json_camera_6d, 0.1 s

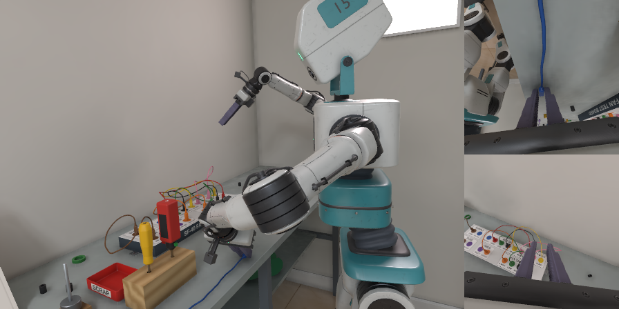R -38 -144 1391, -64 71 31, 26 -17 95, 24. L 39 298 962, 32 57 76, -92 -1 40, 15. Base. Camera 1324, -6 -98 -17
{"right": {"position": [-0.038, -0.144, 1.391], "rotation": [-0.723, -0.687, 0.075, 0.264, -0.174, 0.949], "gripper": 0.024}, "left": {"position": [0.039, 0.298, 0.962], "rotation": [-0.237, 0.820, -0.521, -0.918, -0.013, 0.397], "gripper": 0.015}, "base": [0.000, 0.000, 0.000]}

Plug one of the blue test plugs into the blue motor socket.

{"right": {"position": [-0.039, -0.144, 1.391], "rotation": [-0.723, -0.686, 0.076, 0.264, -0.174, 0.949], "gripper": 0.024}, "left": {"position": [0.038, 0.300, 0.962], "rotation": [-0.238, 0.818, -0.523, -0.918, -0.014, 0.395], "gripper": 0.000}, "base": [0.000, 0.000, 0.000]}
